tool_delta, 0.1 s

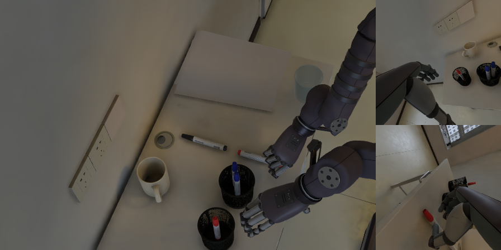R 98 1592 790, -47 86 18, -36 0 -93, 17, tips 15 18 122, 15 65 122, 6 35 79, -9 32 69, -22 32 62. L 80 1319 517, 0 100 0, 99 0 13, 114, tips 15 24 137, 21 -109 141, 4 -109 141, -13 -110 136, -28 -111 118. Camera 1616, -8 86 50, 100 9 0

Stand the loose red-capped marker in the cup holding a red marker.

R511500519500500500499t500501499i500497499m500500499r500500499l500500499 L500500500500500500500
